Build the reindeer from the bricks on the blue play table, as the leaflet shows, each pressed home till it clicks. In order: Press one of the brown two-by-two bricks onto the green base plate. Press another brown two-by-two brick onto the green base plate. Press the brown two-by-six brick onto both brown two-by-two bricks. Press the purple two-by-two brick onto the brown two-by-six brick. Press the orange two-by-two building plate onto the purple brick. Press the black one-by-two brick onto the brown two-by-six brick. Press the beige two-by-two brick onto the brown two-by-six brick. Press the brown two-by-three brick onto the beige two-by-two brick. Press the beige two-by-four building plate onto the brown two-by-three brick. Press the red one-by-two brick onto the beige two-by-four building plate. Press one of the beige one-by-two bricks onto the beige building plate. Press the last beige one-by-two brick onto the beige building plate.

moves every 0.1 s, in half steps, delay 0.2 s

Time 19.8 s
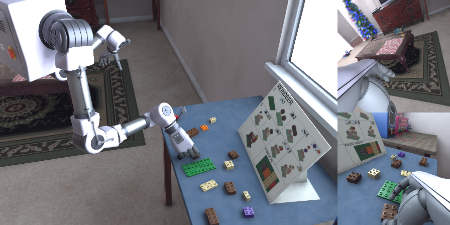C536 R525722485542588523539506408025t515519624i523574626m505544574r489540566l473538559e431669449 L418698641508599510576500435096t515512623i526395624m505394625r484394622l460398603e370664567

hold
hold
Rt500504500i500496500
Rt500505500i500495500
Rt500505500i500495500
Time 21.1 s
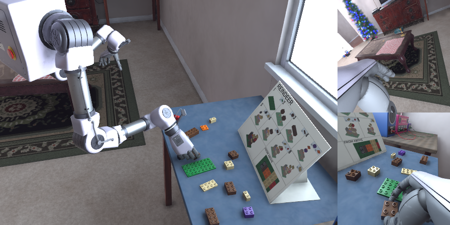C536 R525724485542588523539506408014t513526624i522566625m505544572r489540563l473538557e431669449 L418698641508599510576500435096t515512623i526395624m505394625r484394622l460398603e370664567

R500488500t505523493m500500497l500500498
R501478498m500500497r500500497l500500498
R502470497500502500500t506523493m500500497r500500497l500500498
R513466482502508501500
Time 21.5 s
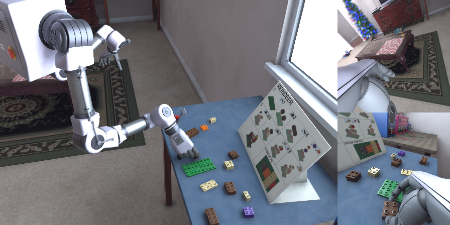C536 R525721485542588523539506408014t513526624i522566625m505544568r489540561l473538555e431669448 L418698641508599510576500435096t515512623i526395624m505394625r484394622l460398603e370664567

R531466461502520501500m500500497r500501497l500501498
R543478445502526501500
R545502446502526501500m500500497l500501498
R531524461502520501500m500501498r500501499
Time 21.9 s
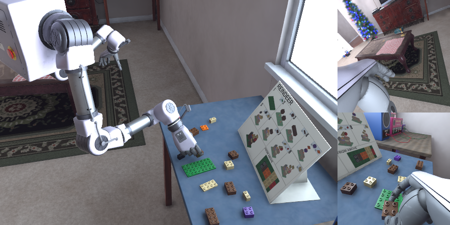C536 R532715476544588518525507404014t513526624i522566625m505544565r488541557l473539553e438667443 L418698641508599510576500435096t515512623i526395624m505394625r484394622l460398603e370664568

R515530479500512500500
R503522492m500501499r500502499l500501499
hold
hold
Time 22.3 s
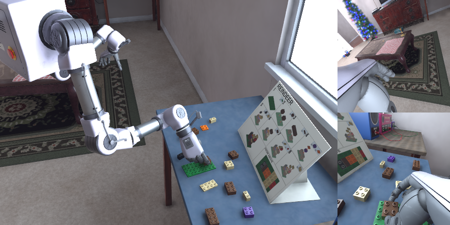C536 R535720472545588515518508402014t513526624i522566625m505545563r488542556l472539551e443666443 L418698641508599510576500435096t515512623i526395624m505394625r484394622l460398603e370664567

R500500500
hold
R498502503498502493500
R494504505493504482500
R491508508493504480500
